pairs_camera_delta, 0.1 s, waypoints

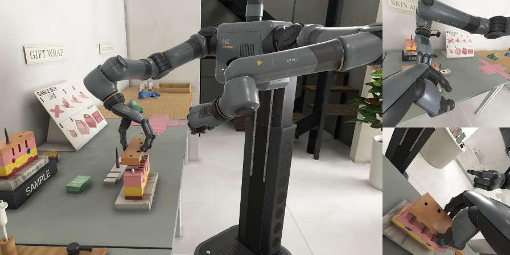R -169 58 836, -1 100 6, 100 1 1, 44, tips 17 15 124, 26 76 125, 6 76 125, -15 72 121. L 39 -4 829, 11 45 89, 99 5 -15, 7, tips 17 -30 124, 25 -63 125, 6 -43 75, -13 -40 66. Base. Camera 471, 1 -95 -30

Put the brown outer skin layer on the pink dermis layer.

R: position x=+1 y=+11 z=+4 rotation rx=+0.0 ry=+0.2 rz=+0.2 grip=-14 thumb thumb_x=+2 thumb_y=+27 thumb_z=-6 index index_x=-1 index_y=-16 index_z=-3 middle middle_x=+0 middle_y=-10 middle_z=-2 ring ring_x=+0 ring_y=-3 ring_z=-1 | L: position x=+0 y=+0 z=+0 rotation rx=-0.2 ry=+0.3 rz=+0.2 grip=-1 thumb thumb_x=-1 thumb_y=+0 thumb_z=-1 index index_x=+0 index_y=+0 index_z=+0 middle middle_x=+0 middle_y=+0 middle_z=+0 ring ring_x=+0 ring_y=+0 ring_z=+0 | base forward=+0 left=+0 turn_left=+0.0
